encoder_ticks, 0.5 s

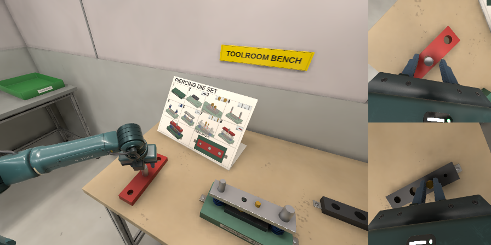R joints 53 80 -70 98 -117 61 55, 457 -503 907, 32 -19 -93, -51 -86 0, 19. L joints 56 53 -68 114 -131 87 76, 474 250 923, 35 12 -93, 33 -95 0, 52. Torso joints 444. Base. Camera 116 19 1390, 80 18 -57, 22 -98 0
2657,2964,1247,3162,722,2741,2675,19,2685,2651,1271,3342,554,3032,2911,52,444,0,0,2048

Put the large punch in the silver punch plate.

2718,2974,1303,3228,762,2854,2642,1,2685,2651,1271,3341,554,3032,2911,52,444,0,0,2048
